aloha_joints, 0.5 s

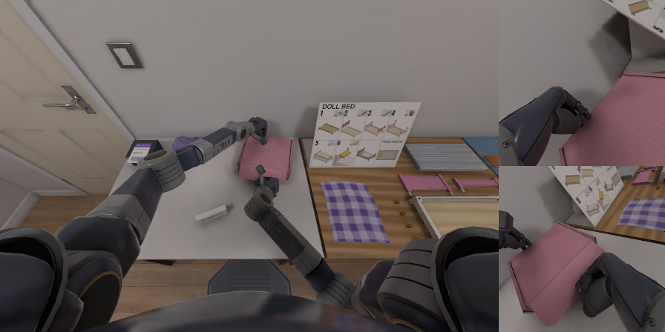R joints -42 0 0 94 -43 -71 142, 467 -50 849, 65 39 -65, 30 -92 -25, 0, tips 21 44 80, 18 45 123, 6 44 74, -10 40 66, -22 39 60. L joints -1 61 -78 31 71 -15 -7, 707 -64 868, 27 -20 -94, -77 54 -34, 0, tips 15 -55 119, 25 -48 125, 4 -42 121, -10 -44 54, -23 -43 49. Torso joints 639. Base. Head 0 56. Camera 102 0 1488, 56 0 -83, 0 -100 0
[-0.021, 1.069, -1.358, 0.542, 1.243, -0.259, -0.126, 0.00, 0.015, -0.055, 0.119, 0.025, -0.048, 0.125, 0.004, -0.042, 0.121, -0.010, -0.044, 0.054, -0.023, -0.043, 0.049, -0.733, -0.008, 0.008, 1.648, -0.752, -1.242, 2.472, 0.00, 0.021, 0.044, 0.080, 0.018, 0.045, 0.123, 0.006, 0.044, 0.074, -0.010, 0.040, 0.066, -0.022, 0.039, 0.060, 0.639, 0.000, 0.000, 0.000, 0.000, 0.978]

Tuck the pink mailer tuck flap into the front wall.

[-0.033, 1.063, -1.355, 0.521, 1.265, -0.261, -0.156, 0.00, 0.013, -0.043, 0.122, 0.026, -0.049, 0.126, 0.005, -0.048, 0.125, -0.010, -0.042, 0.058, -0.021, -0.041, 0.053, -0.716, 0.007, 0.022, 1.570, -0.770, -1.166, 2.505, 0.00, 0.021, 0.044, 0.081, 0.016, 0.052, 0.125, 0.006, 0.043, 0.075, -0.010, 0.040, 0.066, -0.022, 0.039, 0.060, 0.638, 0.000, 0.000, 0.000, 0.000, 0.978]
